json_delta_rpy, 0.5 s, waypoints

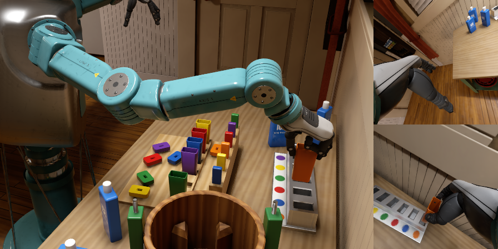R 611 -634 198, 16 29 -95, 87 -49 -1, 23, tips 16 20 124, 15 72 125, 6 45 63. L 398 173 304, 0 0 -100, -100 0 0, 96, tips 15 12 123, 21 -106 124, 4 -106 125. Base. Camera 184 -1203 628, 24 84 -48, 96 -27 0

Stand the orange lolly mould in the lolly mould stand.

{"right": {"position": {"x": 13.3, "y": -12.4, "z": -29.4}, "rotation": {"roll": -1.1, "pitch": -0.2, "yaw": -0.5}, "grip": 0.08, "thumb": {"thumb_x": 0.9, "thumb_y": 14.6, "thumb_z": -2.9}, "index": {"index_x": 2.3, "index_y": -14.2, "index_z": -3.0}, "middle": {"middle_x": 0.0, "middle_y": -0.4, "middle_z": 0.3}}, "left": {"position": {"x": -0.2, "y": -0.1, "z": 0.0}, "rotation": {"roll": 0.0, "pitch": 0.1, "yaw": 0.0}}}
